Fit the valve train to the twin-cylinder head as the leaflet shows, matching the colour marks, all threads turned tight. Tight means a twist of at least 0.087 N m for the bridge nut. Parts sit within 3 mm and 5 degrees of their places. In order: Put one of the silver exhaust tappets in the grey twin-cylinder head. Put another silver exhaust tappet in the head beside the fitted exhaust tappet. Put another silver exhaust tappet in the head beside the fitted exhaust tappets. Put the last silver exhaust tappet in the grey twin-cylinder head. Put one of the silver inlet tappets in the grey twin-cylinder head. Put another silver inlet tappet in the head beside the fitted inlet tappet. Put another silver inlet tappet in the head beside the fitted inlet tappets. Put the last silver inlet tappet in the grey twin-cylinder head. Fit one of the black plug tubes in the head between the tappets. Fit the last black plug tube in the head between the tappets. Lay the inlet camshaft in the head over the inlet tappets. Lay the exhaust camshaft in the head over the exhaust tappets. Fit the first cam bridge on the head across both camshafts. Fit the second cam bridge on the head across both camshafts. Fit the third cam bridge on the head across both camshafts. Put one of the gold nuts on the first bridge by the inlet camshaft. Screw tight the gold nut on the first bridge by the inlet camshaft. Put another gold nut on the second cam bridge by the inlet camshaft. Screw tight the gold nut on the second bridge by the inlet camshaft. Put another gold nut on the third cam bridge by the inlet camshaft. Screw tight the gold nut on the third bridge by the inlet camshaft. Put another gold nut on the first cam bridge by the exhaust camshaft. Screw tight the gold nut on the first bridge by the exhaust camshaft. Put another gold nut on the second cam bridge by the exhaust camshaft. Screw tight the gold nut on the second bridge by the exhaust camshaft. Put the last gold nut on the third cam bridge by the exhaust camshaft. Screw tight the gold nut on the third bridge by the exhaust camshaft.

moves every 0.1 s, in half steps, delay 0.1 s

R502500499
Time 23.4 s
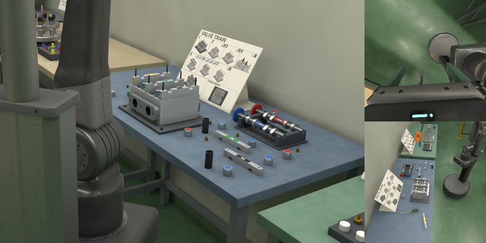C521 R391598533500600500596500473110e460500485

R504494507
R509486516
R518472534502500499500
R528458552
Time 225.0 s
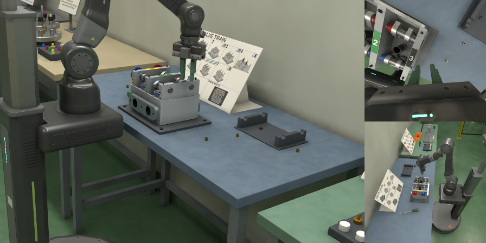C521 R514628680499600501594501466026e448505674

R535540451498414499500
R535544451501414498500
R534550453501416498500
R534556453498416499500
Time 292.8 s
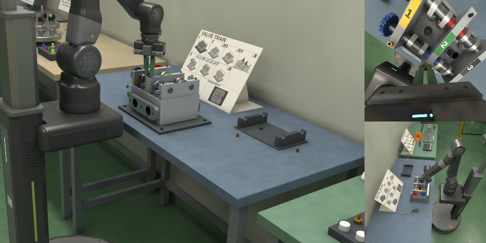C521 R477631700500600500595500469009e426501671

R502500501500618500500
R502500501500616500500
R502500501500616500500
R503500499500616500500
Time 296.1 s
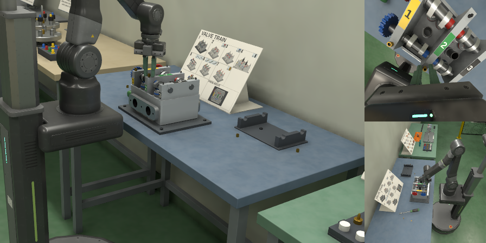C521 R477631700500600500599500490017e426501672

R499500502500390500500
R500500500500388500500
R498500499500388500500
R498500499500390500500
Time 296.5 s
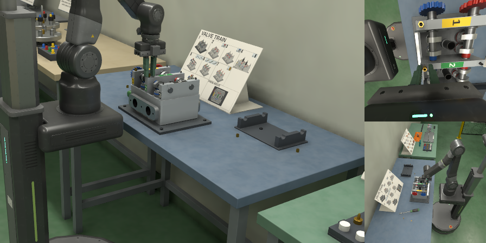C521 R477631700500600500567500574017e426501672

R500498500500390500500
R500498500500388500500
R500500500500388500500
R498500499500392500490
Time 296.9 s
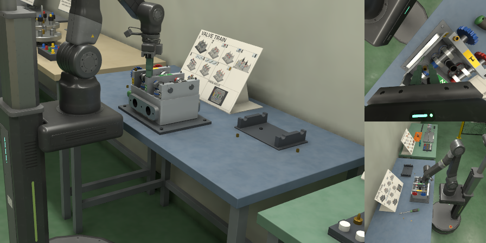C521 R477631700500600500501500600017e426501672

R500500500500408500500
R500500500500428500500
R500500500500460500500
hold
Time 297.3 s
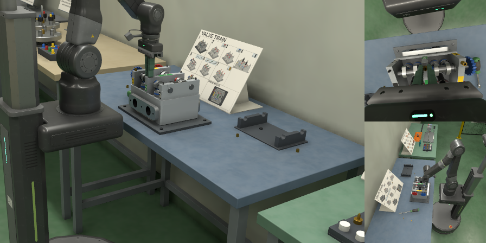C521 R477631700500600500442500581010e426501672

hold
R500500500502500501497
hold
hold
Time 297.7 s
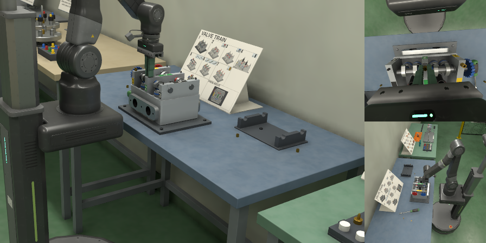C521 R477631700499600500441499581009e426501672

R500500500500548500500
R500500500500596500500
R500500500500616500500
R500500500498616499500
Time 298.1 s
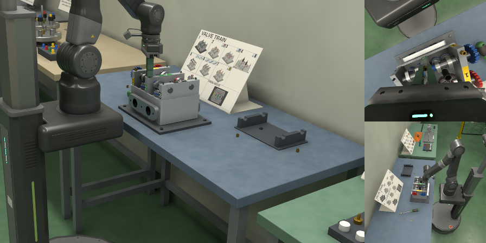C521 R477631700500600501494499600009e426501672

R500500500498616499500
R500500500500616500500
R500500500500616500500
R499500502500616500500
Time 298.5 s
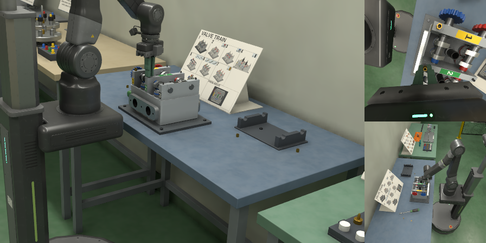C521 R477631700500600500564500577009e426501672

R499500502500616500500
R501500503500616500500
R501500503500616500500
R502500501501616498500
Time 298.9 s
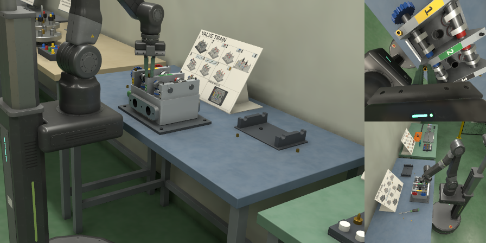C521 R477631700500600500600500501009e426501672

R502500501501618498500
R502500501500618500500
R502500501500616500500
R502500501500616500500
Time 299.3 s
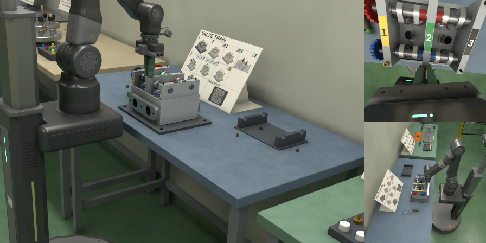C521 R477631700500600500565500424009e426501672

R502500501500616500500
R502500501500616500500
R503500499500616500500
R503500499500616500500
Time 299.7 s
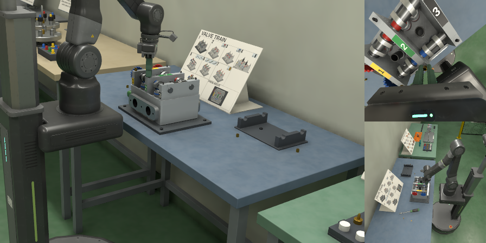C521 R477631700499600500473500404009e426501672

R503500499498616499500
R503500499498616499500
R503500499498616499500
R503500499500608500508
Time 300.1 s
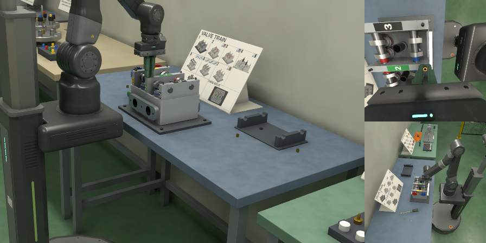C521 R477631700499600500409499458009e426501672

R501500498501570498500
R501500498500530500500
hold
hold
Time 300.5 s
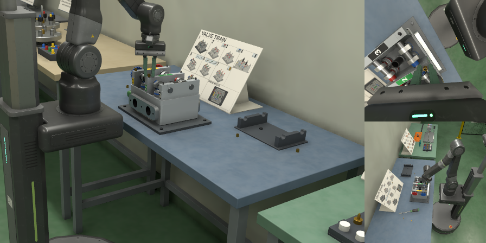C521 R477631700499600500401499490017e427501672

hold
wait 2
R500500500501454498500
R500500500501408498500
R500498500500390500500
